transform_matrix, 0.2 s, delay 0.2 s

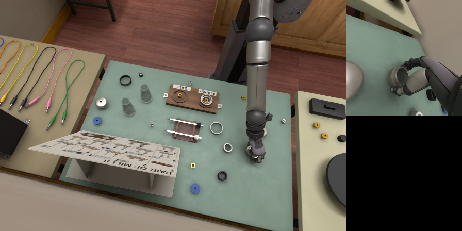R 650 -247 21, 0 0 -100, 98 17 0, 53, tips 12 6 104, 20 71 105, 5 72 105, -8 34 56. Base. Camera 821 -635 897, -40 7 -91, 13 99 2
matrix: -0.174 0.985 0.003 0.650 0.985 0.174 -0.002 -0.247 -0.002 0.003 -1.000 0.021; gripper: 0.053; thumb: 0.012 0.006 0.104; index: 0.020 0.071 0.105; middle: 0.005 0.072 0.105; ring: -0.008 0.034 0.056
base: 0.000 0.000 0.000

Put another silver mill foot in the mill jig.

gripper: 0.037; thumb: 0.013 0.016 0.104; index: 0.019 0.066 0.105; middle: 0.005 0.068 0.105; ring: -0.008 0.033 0.055
